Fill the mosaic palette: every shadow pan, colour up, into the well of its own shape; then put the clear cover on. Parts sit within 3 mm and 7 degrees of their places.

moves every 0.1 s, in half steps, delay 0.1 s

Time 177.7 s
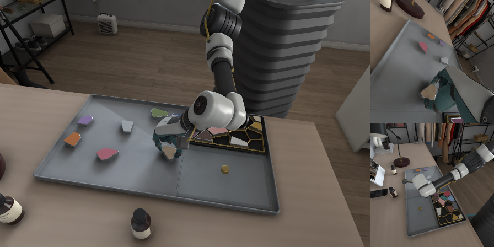C544 R495629357500600500413500549024t515519624i515573625m507543564r490541557l478541552e531562423

hold
R503490501m500501500r500501499
R503484501
R501474502
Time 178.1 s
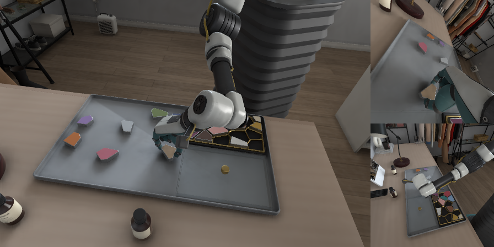C544 R494629357500600500413500549025t515519624i515573625m507545563r490542556l478542551e531562423

R502468503500498500500
R509460504500490500500
R518458506500478500500
R526460508500464500500
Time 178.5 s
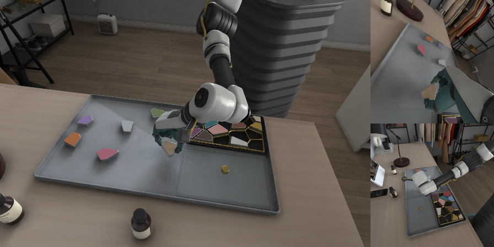C544 R495624358500600500412500547025t515519624i515573625m507545563r490543556l478542551e528562425

R532468511500452500500
R541476513500440500500
R546484514500434500500
R549492515500430500500
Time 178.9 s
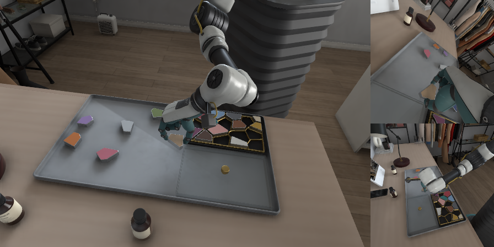C544 R501618359500600500402500518025t515519624i515573625m507545563r490543556l478542551e524565436

R548496513500430500500
R548498513500430500500
R549498512500432500500
R548498513500432500500
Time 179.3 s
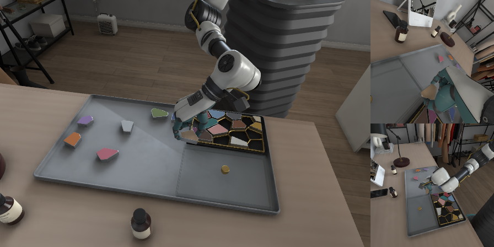C544 R510617362500600500404500471025t515519624i515573625m507545563r490543556l478542551e520567449

R547498511500432500500
R547498511500430500500
R549498512500430500500
R548496513500430500500
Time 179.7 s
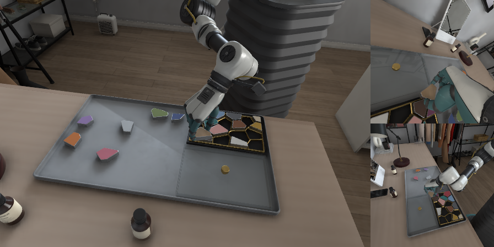C544 R519617364499600500427500431025t515519624i515573625m507545563r490543556l478542551e516565460

R547496511500432500500
R547498511502430499500
R549498512502430499500
R548498513499432498500
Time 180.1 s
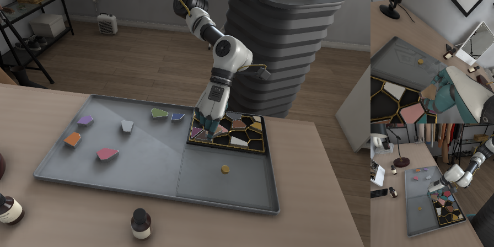C544 R528617367499600500467500406025t515519624i515573625m507545563r490543556l478542551e510561466

R549498512499432498500
R547498511500432500500
R548498510502430499500
R547498511502430499500
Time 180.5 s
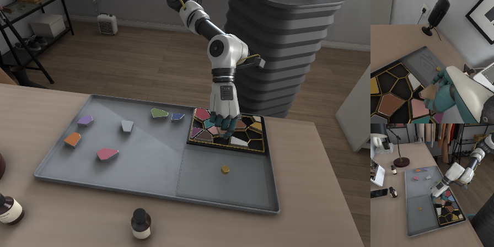C544 R537617369499600499512500401025t515519624i515573625m507545563r490543556l478542551e505557467

R547498511502430499500
R547498511500430500500
R548498513500430500500
R548498510500430500500
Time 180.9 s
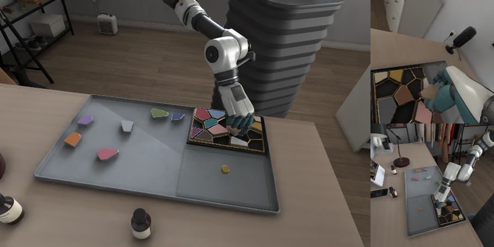C544 R545617371500600500556500417025t515519624i515573625m507545563r490543556l478542551e501554463

R548498510502430499500
R548498510502430499500
R547498511503432501500
R544502511503436501500
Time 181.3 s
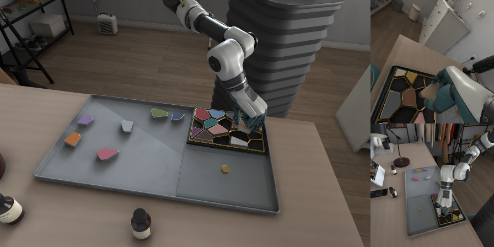C544 R554617374500600499587500451025t515519624i515573625m507545563r490543556l478542551e503555456

R538506509502444499500
R531512509500456500500
R525516506500466500500
R516518504500476500500
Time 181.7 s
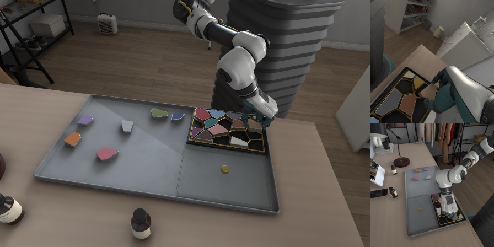C544 R562619376500600500599500487025t515519624i515573625m507545563r490543556l478542551e512562451

R511514503500486500500
R505508501
R503502501501498502500
hold
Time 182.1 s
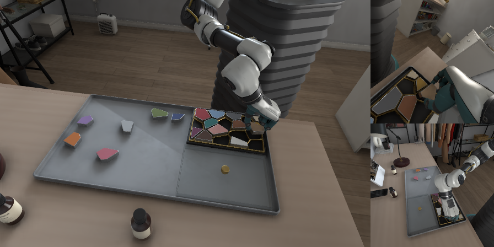C544 R564622376500600500600500499025t515519624i515573625m507545563r490543556l478542551e517565449

hold
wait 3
R500498500t502512499
hold
hold
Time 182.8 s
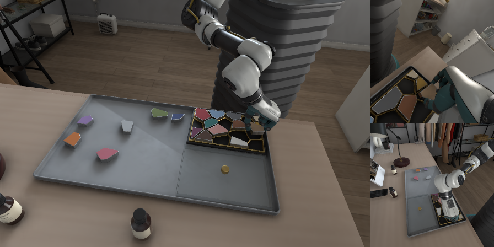C544 R564622376500600500600500499025t515519624i515573625m507545563r490543556l478542551e518565449

R503498501
hold
hold
R502506499
R502514496
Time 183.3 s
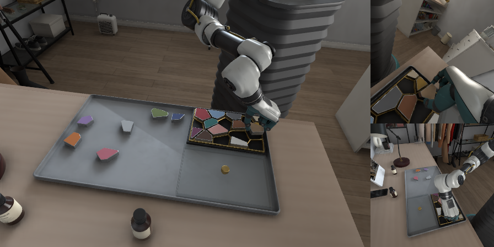C544 R564622376500600500600500499025t516519625i515573625m507545563r490543556l478542551e518565449

R503518498
R502514499
R502510499
R500506500499500498500
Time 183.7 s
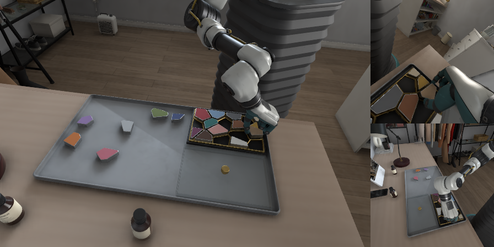C544 R564626376500600500600500499025t516519625i515573625m507545563r490543556l478542551e520566449

R503502501t500512498
R501500502500500500500t500509498i501491498
Rt500503500i500497500
Rt500499500i500501500
Rt500497500i500503500
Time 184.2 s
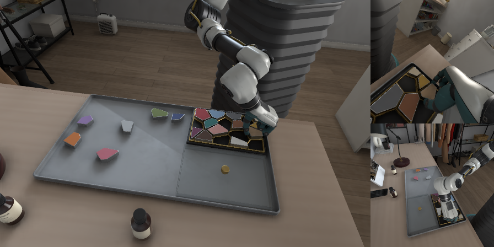C544 R564627376500600500600500499026t515519625i515574625m507545563r490543556l478542551e520567449

Rt500496500i500505500
hold
Ri500502500m500499502r500499502l500499501
Rm500499506r500499504l500499503
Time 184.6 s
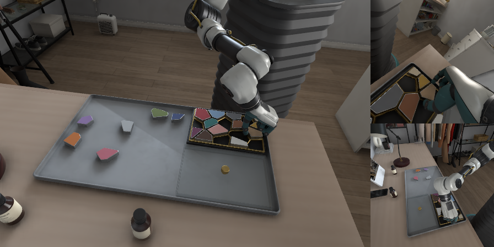C544 R564627376500600500600500499032t515515625i515578626m507545563r490543556l478542551e520567449

Rr500498507l501498506
Rt500501500m499500506r500499506l500499504
Rm499500505
Rm500499505r500500502l500500502
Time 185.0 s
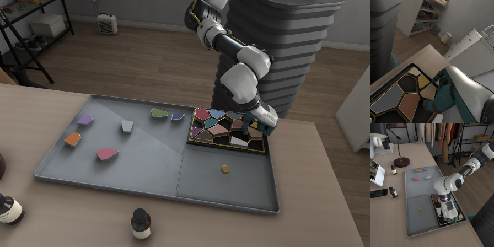C544 R564627376500600500600500499032t515514625i515579625m507544569r490540562l478540556e521567449

Rr500500502
Rr500500502
R503494501r500500502l501500502
R503488501
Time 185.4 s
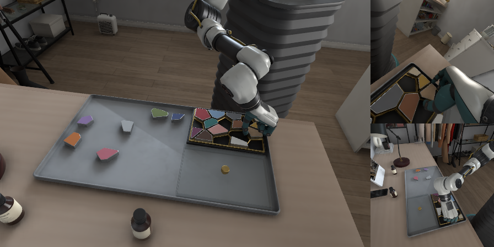C544 R564627376500600500600500499031t515515625i515579625m507543574r490540565l478540558e521567449

R502482499
R500476500l500499501
R497472502500506500500t500489500i500511500
R491470505500516500500
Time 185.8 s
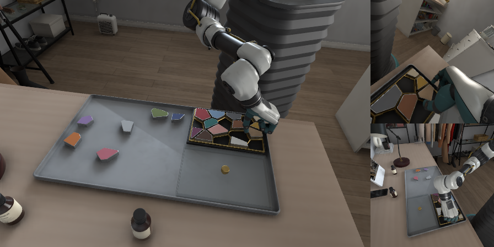C544 R564624376500600500600500499031t515515625i515579625m507543574r490540566l479539559e519566448

R481472507500528500500
R471476510500540500500
R463480513500552500500
R457486514500562500500
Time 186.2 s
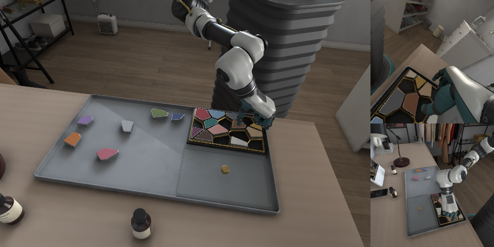C544 R559619377500600500598500478047t515504625i515589625m507543574r490540566l478539560e510560452

R455492515500566500500
R455496515500566500500
R457496514500566500500
R455496515498566501500
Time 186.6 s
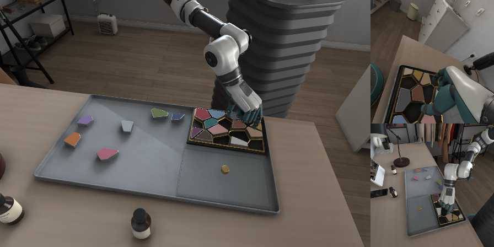C544 R550618380500600500579500439047t515504625i515589625m507543574r490540566l478539560e497550461

R455498515498568501500
R454498514500566500500
R454500514500568500500
R453500515500568500500
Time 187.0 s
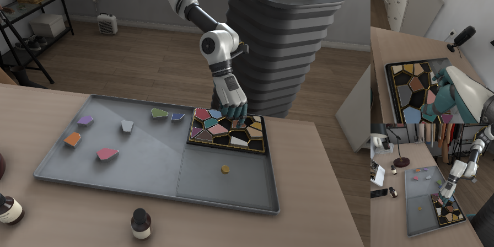C544 R541617383500600500545500411047t515504625i515589625m507543574r490540566l478539560e494545471

R453500515498568501500
R453498512498568501500
R453498512501568502500
R454498514501568502500
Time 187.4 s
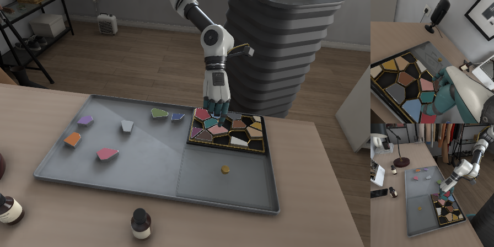C544 R531617386500600499501499400047t515504625i515589625m507543574r490540566l478539560e495545478

R454498514500568500500
R454498514500568500500
R452498513500568500500
R454498514501566502500
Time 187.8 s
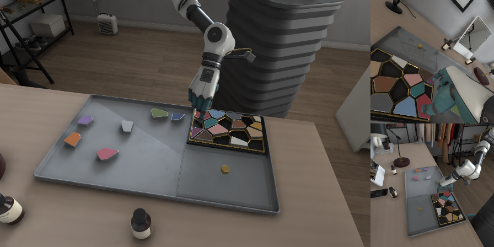C544 R522617389501600500457500410047t515504625i515589625m507543574r490540566l478539560e497547481

R454498514501566502500
R454498514501566502500
R453498515501568502500
R453496512501568502500
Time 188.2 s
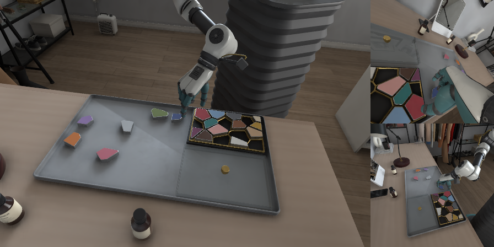C544 R512618392500600500422500438047t515504625i515589625m507543574r490540566l478539560e499549480

R454496514500566500500
R453496512500566500500
R454498514501566502500
R453498512501566502500
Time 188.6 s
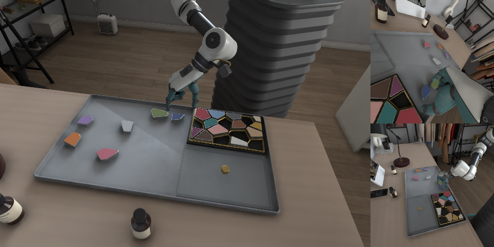C544 R503617395501600500402500478047t515504625i515589625m507543574r490540566l478539560e498549474

R454498514501566502500
R454496514500568500500
R456500513500564500500
R460506511500558500500
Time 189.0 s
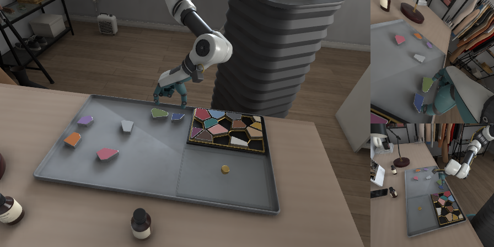C544 R493618397500600500403500523047t515504625i515589625m507543574r490540566l478539560e494546466

R468514510500548500500
R476522507501536502500
R483526506503526501500
R490526503500518500500
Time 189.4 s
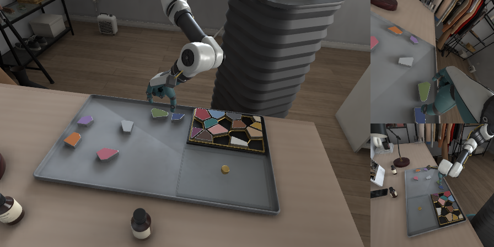C544 R487621399500600500414500551047t515504625i515589625m507543574r490540566l478539560e492543460

R494516501500510500500
R498508501
hold
hold
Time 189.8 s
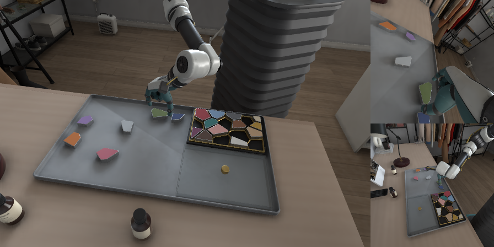C544 R485625400500600500418500557047t515504625i515589625m507543574r490540566l478539560e495547460

hold
hold
hold
R504496500
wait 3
R502508499
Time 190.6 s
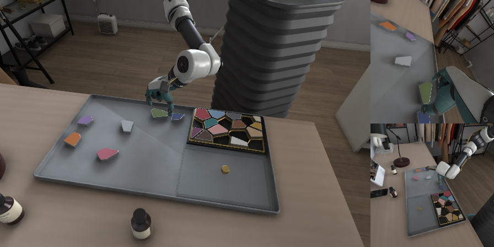C544 R486625400500600500417500556047t515504625i515589625m507543574r490540566l478539560e495547460

R499518498499500498500
R500522500
R500516500
R503518501
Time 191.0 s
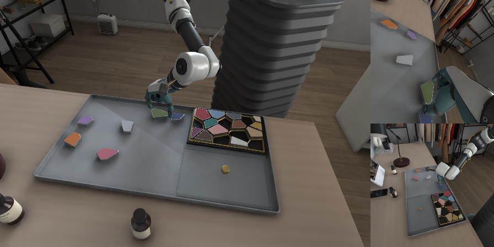C544 R485627399501600499417502556048t514504624i515589625m507543574r490540566l478539560e496549460

R501518502t501504500i500495500
hold
R500516504503500505500t502505500
R501516506t502506501i500495500
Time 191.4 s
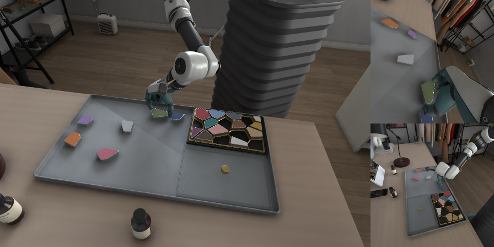C544 R486627399503600498417504556044t512505624i515585625m507543574r490540566l478539560e496548460

Rt503506501i500495500
Rt503506501i500495500
Ri500495500
Ri500495500
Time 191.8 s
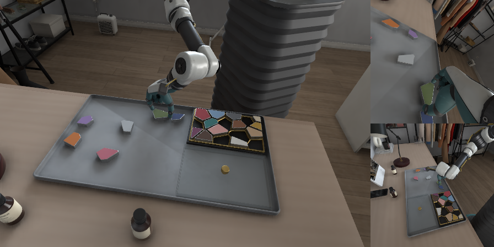C544 R486627399503600497417504556041t513506624i515580625m507543574r490540566l478539560e496548460

Ri500495500
Rt502501501i500495500
Ri500494500
Ri500494500
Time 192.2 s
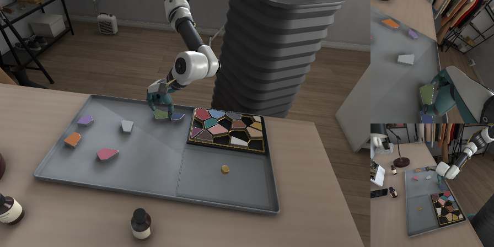C544 R486627399503600497417504556038t513506624i515574626m507543574r490540566l478539560e496548460

R501516506i500494500
Rt503506500i501497499
Rt503510500i501494498m500500498r500500498l500501498
Rm500500497r500500497l501500497
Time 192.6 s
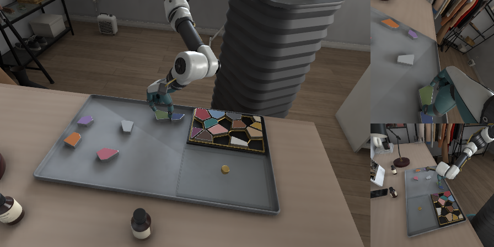C544 R486627399503600497417504556036t513505624i515569625m507543574r490540566l478539560e496548460

Rt502511500i500494499m500500497l501500497
Rm500500497r500500497l501500498
Rt503512500i501493499m500500497r500500497l500500498
Rt503514500i501492498m500500497l500500498
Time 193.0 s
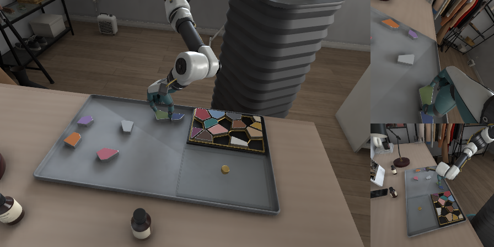C544 R486627399502600498417503556034t513506624i515567625m507543570r490540562l479539556e496549460

Rt503515500i501491498m500500497r500500497l500501498
hold
Rt503516500m500500497r500501497l501501498
Rt503514500i501495499m500500499r500500499l500500499
Rt502508501i500506501m500500503r500500502l500500502
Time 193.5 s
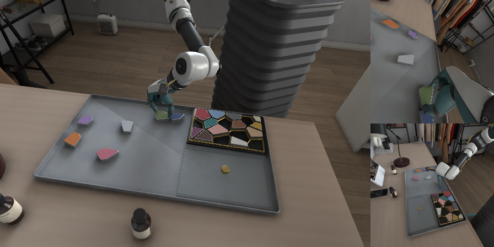C544 R486627399502600498417503556033t513506624i515566624m507543566r490541559l479540554e496549460

Rt502500501i499519502m500500506r500499506l500499504
Rt502497501i499523501m499500506l500499503
Ri500524500m499501505r500500504
Rt501494500i500510499l500500502
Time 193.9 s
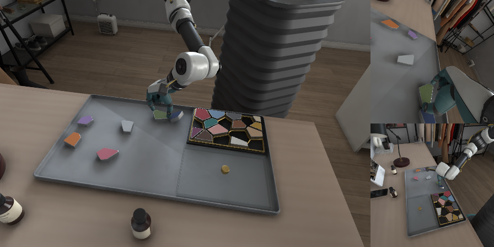C544 R485628399502600498417503556039t515508624i515582626m507543571r490540563l479539556e496549460

Rt501494500i500502500m500500502r500500502
Rt501494500
R504508502t501494500l500500502
R504502502t500495500i500499500
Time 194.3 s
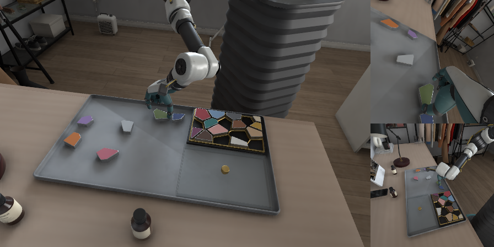C544 R485628399502600498417503556047t515505624i515591625m506543574r490540566l478539558e496549460

R502494503
R500484504t498502501
R502482503t498503501
R501486502t499503501
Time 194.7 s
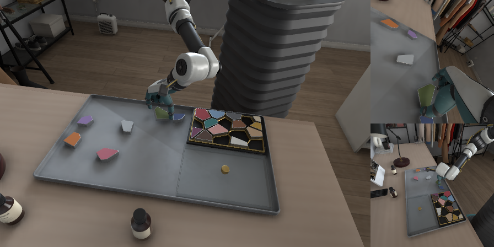C544 R486627399501600499417502556052t516500624i515590626m506543574r490540566l478539560e496549460

R503492501t500503500
hold
hold
R507480496500490500500
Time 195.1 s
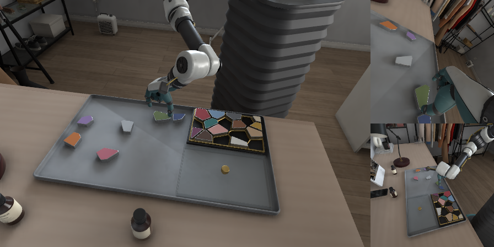C544 R485626400500600499417501556048t515503625i515589626m506543574r490540566l478539560e495548460

R514462492500478500500
R522456486500464500500
R530464484503454501500
R535474481503442501500
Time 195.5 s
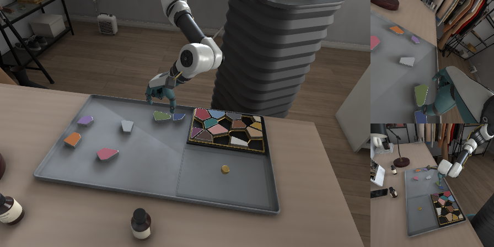C544 R487620398501600499411501545048t515504625i515589626m506543574r490540566l478539560e492543460

R539484479500436500500
R538492477500434500500
R539496476500434500500
R539498476500434500500
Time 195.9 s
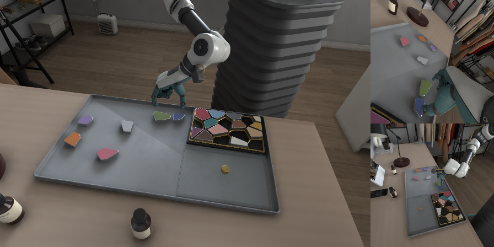C544 R494617394501600500400501505048t515504625i515589626m506543574r490540566l478539560e492544465

R540498478500434500500
R539498479500434500500
R540498478500434500500
R539500476500434500500
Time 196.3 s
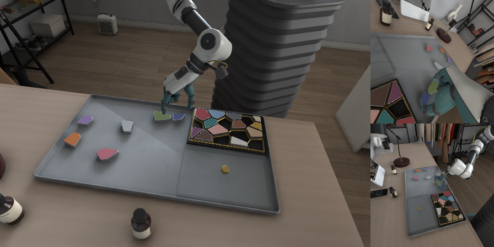C544 R501617390500600501408501462048t515504625i515589626m506543574r490540566l478539560e493545471

R539500476500434500500
R539498476500434500500
R539498476500436500500
R539498476500434500500
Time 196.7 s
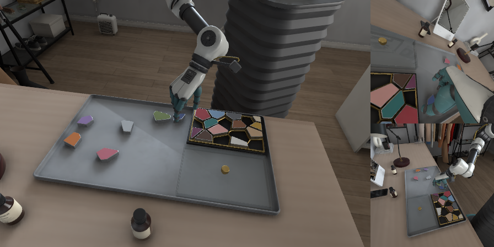C544 R508617386500600501433501425048t515504625i515589626m506543574r490540566l478539560e491542472

R539498479499434498500
R539498479499434498500
R539498476500436500500
R536498478500440500500
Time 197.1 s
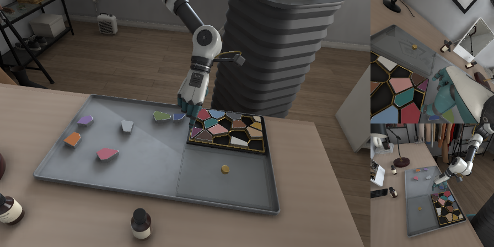C544 R515617381499600501472500404048t515504625i515589626m506543574r490540566l478539560e487536470

R532498480500446500500
R527500486502458499500
R521498488499468498500
R514498492499478498500
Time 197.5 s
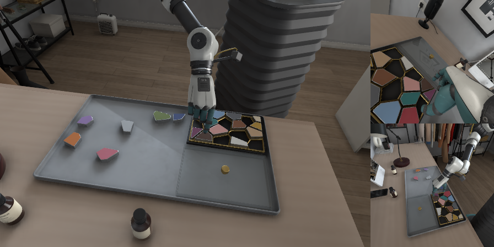C544 R521617378499600501508501400048t515504625i515589626m506543574r490540566l478539560e486533466

R509498495500488500500
hold
R506496499500498500500
hold
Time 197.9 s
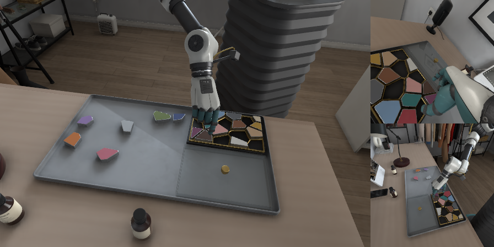C544 R523617377499600500519500402048t515504625i515589626m506543574r490540566l478539560e485533464

hold
R502498499
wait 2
R502500499
hold
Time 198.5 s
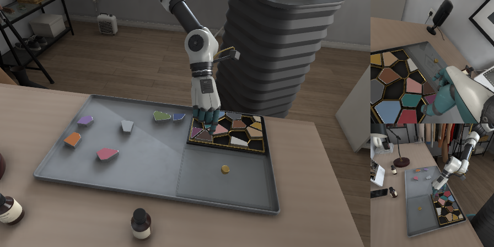C544 R523617377500600500520500402048t515504625i515589626m506543574r490540566l478539560e485533464

hold
hold
B500500499
B501500489
B501500472
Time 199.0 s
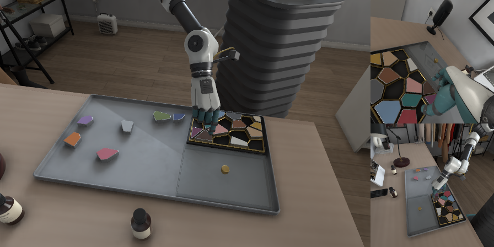C544 R523617377500600500519500402048t515504625i515589626m506543574r490540566l478539560e485533465

B502499455
B503499443
B504499439
B503499443
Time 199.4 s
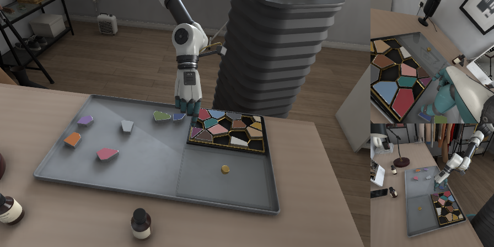C544 R509617387500600500505500400048t515504625i515589626m506543574r490540566l478539560e484533477

B502499456
R501498499 B501500474
hold
hold
